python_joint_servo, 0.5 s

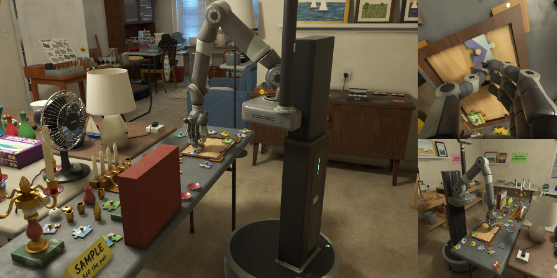R joints -28 40 -14 126 28 20 -14, 457 111 54, -1 0 -100, 99 -10 -1, 9, tips 0 -16 175, 30 13 178, 0 16 178, -30 13 178. Torso joints 780. Base. Camera -743 1473 722, 60 -72 -34, -77 -63 -2
arm.servo_j([-0.496, 0.700, -0.248, 2.202, 0.487, 0.355, -0.238])
arm.gripper.move(0.009)
arm.move_thumb(0.000, -0.016, 0.175)
arm.move_index(0.030, 0.013, 0.178)
arm.move_middle(0.000, 0.016, 0.178)
arm.move_ring(-0.030, 0.013, 0.178)
torso.move(0.780)
base.move(0.000, 0.000, 0.000)

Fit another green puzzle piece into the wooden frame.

arm.servo_j([-0.475, 0.704, -0.223, 2.214, 0.517, 0.304, -0.239])
arm.gripper.move(0.000)
arm.move_thumb(0.000, -0.014, 0.174)
arm.move_middle(0.000, 0.012, 0.177)
